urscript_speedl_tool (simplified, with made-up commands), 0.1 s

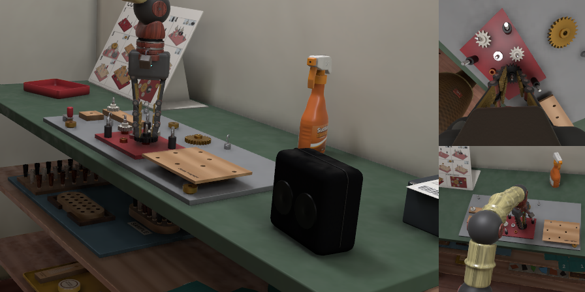R -146 371 1492, 0 100 -1, 100 0 3, 24. Base. Camera 435, 2 26 97, 100 -7 0

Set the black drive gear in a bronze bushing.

speedl(in_tool([0.000, 0.000, -0.010, 0.00, 0.00, 0.00]), a=5)
rq_move(206)
set_base([0.000, 0.000, 0.00])
